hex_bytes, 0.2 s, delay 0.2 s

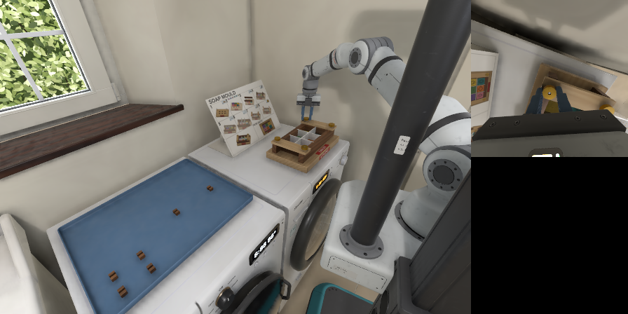R 341 465 1059, 0 100 -1, 95 0 -30, 26. Base. Camera 1424, -4 54 84, 100 7 0

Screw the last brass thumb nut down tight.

7FC7FB8027EE801D1CFEF800800800
